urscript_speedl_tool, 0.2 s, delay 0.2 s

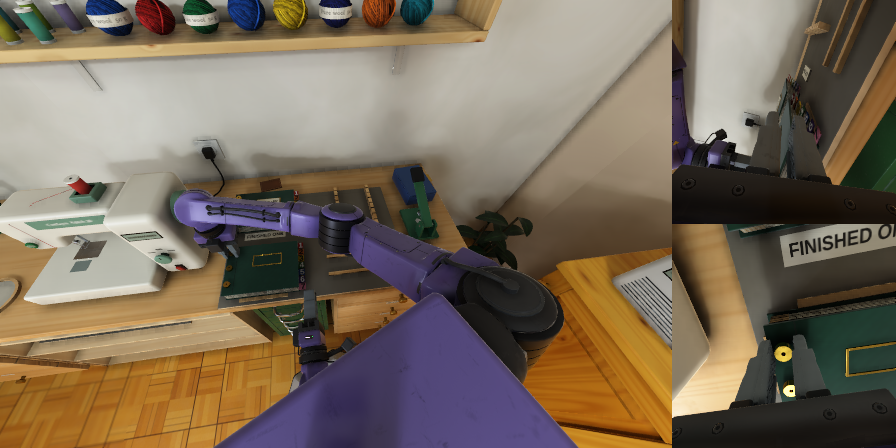R -319 601 333, 0 100 -1, 99 0 14, 21. L -69 598 198, -13 0 99, 10 99 1, 13. Base. Head -31 54. Camera 1425, 0 81 59, 100 0 0

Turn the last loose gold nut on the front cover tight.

speedl(in_tool([-0.003, -0.001, 0.001, 0.01, 0.00, 2.09]), a=5) # right
rq_move(230) # right
speedl(in_tool([0.000, 0.000, 0.000, 0.00, 0.00, 0.00]), a=5) # left
rq_move(219) # left
set_base([0.000, 0.000, 0.00])
set_head([0.00, 0.00])
